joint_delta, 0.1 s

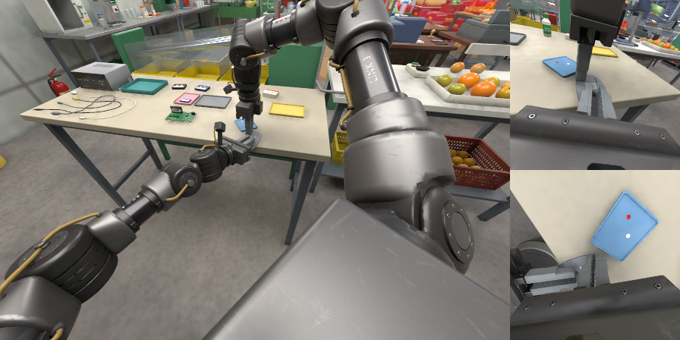R joints -50 141 33 88 -62 31 104, 553 -444 16, 0 0 -100, 45 -89 0, 5. L joints 70 -21 -87 61 -8 -9 -110, 510 -405 16, 24 -95 -19, -97 -24 0, 12. Torso joints 506. Camera 108 -55 404, 51 -48 -71, -68 -73 0

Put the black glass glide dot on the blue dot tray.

R496499500500503497501506 L500498500494496502501500
